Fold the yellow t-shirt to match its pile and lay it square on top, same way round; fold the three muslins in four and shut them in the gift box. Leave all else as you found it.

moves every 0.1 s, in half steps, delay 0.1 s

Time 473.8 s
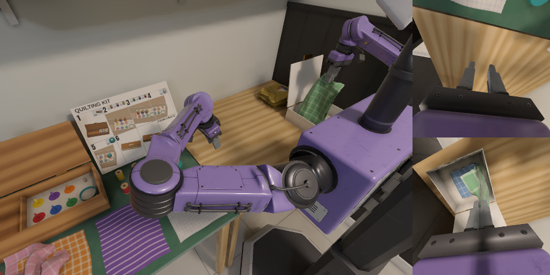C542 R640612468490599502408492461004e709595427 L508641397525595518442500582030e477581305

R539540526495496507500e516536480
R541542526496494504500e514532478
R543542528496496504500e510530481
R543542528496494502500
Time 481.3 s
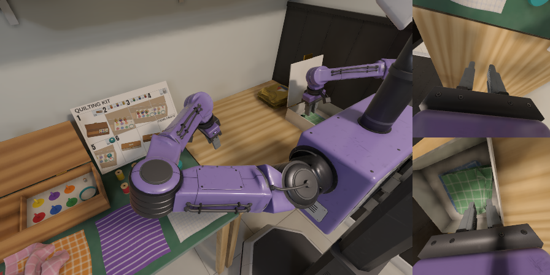C542 R632654468518598509412520458024e700583435 L508641397525595518442500582030e477581305

hold
hold
hold
R518514496495490509476
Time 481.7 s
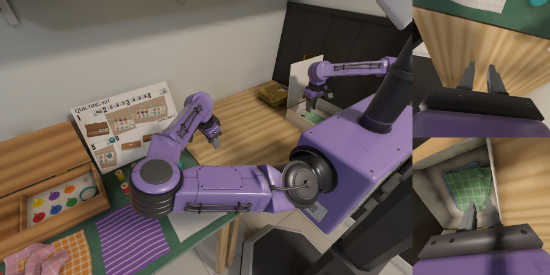C542 R632650467517598509412519457024e700583435 L508641397525595518442500582030e477581305

R535526492490480517500
R549540489485472526500
R553546488483468528500e558656417
R549550487481466526500e538638420
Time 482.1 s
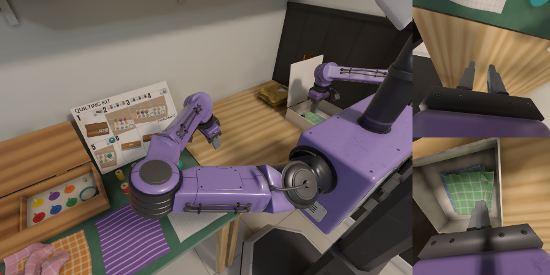C542 R637654466507600504415508448000e707596429 L508641397525595518442500582030e477581305

R543552487480464524500
R539554488478464524500
R535554486478466522500
R525540489484474518500
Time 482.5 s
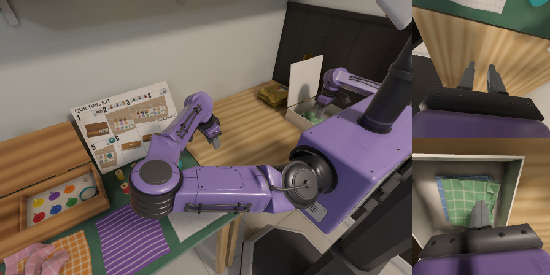C542 R643662464493600493427490432000e712616417 L507641397525595518442500582030e477581305

hold
R504508498
hold
hold
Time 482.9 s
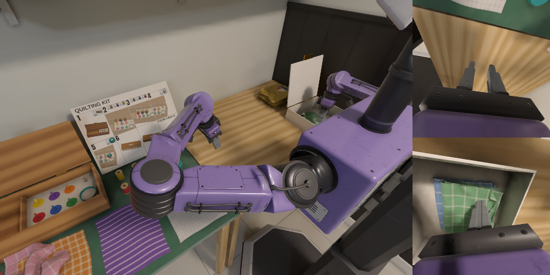C542 R646666463488598487434482427000e712621412 L508641397525595518442500582030e477581305

hold
R500520498
R497540492e495524488
R493550487e495528487
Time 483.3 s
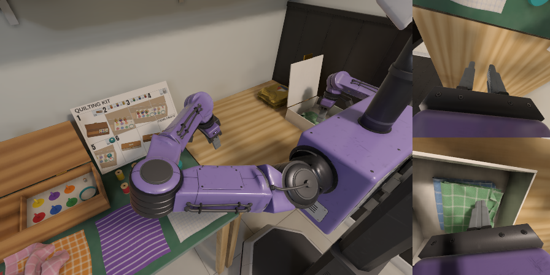C542 R646667463488598487434482427000e712622412 L508641397525595518442500582030e477581305

R488544483e495526487
R482528480e495514494
R475516474e498506498
R471506473e496500504
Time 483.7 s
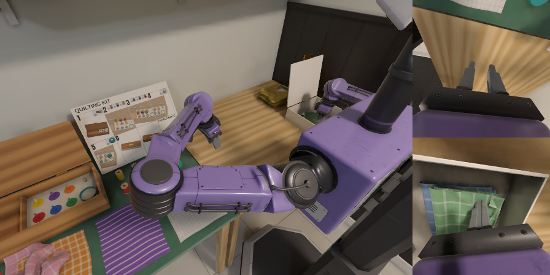C542 R644674461488598487434482427000e712625411 L508641397525595518442500582030e477581305

R469504471e497498506
R469502473e499496506
R473504475e499498506
R480504482e498500504
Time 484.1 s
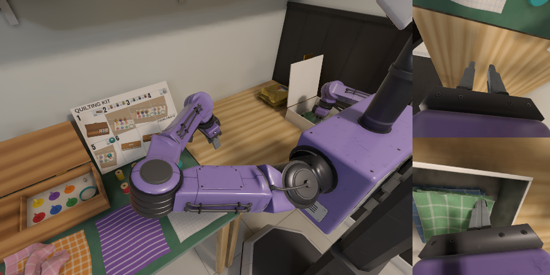C542 R639674456488598487434483427000e711625411 L508641397525595518442500582030e477580305

R491506491
R496504496
hold
hold
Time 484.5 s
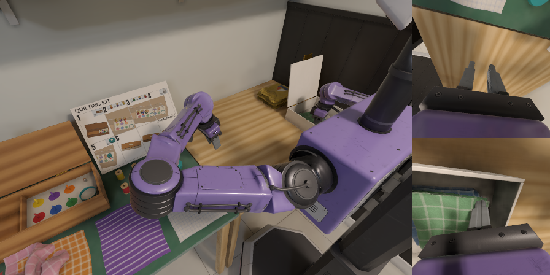C542 R637675455488598487434483427000e711625412 L508641397525595518442500582030e477581305

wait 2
R502480502
R505458506
R505428512502500498500e506468517
R506408517504500496500
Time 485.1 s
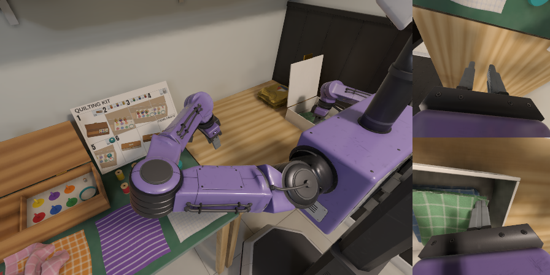C542 R638670455488598487434483427000e712623413 L508641397525595518442500582030e477581305

R500390520507500493500
R496388521509500491500
R494414515
R495450507
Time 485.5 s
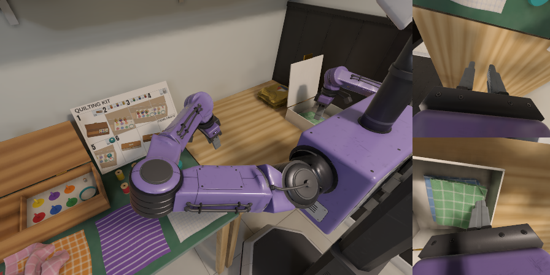C542 R638655458491599491434488426000e712616417 L508641397525595518442500582030e477580305

R496480502502500498500
hold
R500500500
hold
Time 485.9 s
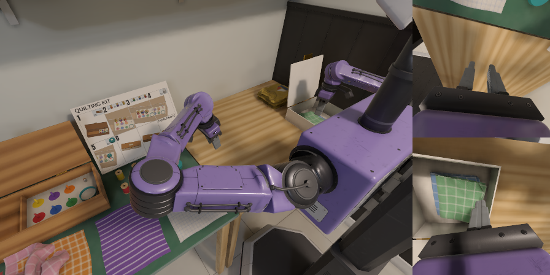C542 R637651459493599492433490426000e712611420 L508641397525595518442500582030e477580305

R492496499502496500526 L491498493500492500500
R475488497504490502500 L476494478498478500500
R461480496508482503500 L460490466498464500500
R451476493511478505500 L451488457496456502500
R447474492513476505500 L447488453496454502500
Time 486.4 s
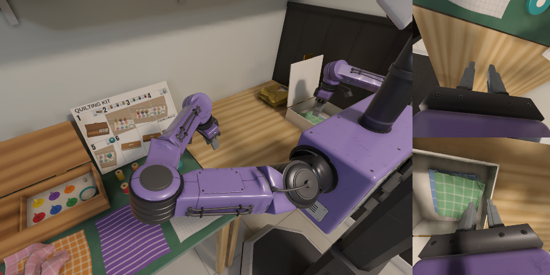C542 R635650458493600494436490423026e711608422 L505641395523595519436500577030e477582301

R447474492511476505500 L447488453496452502500
R447474492511476505500 L447488455496452502500
R449476491511478505500 L447488453496452502500
R449476491511478505500 L447490453496452502500
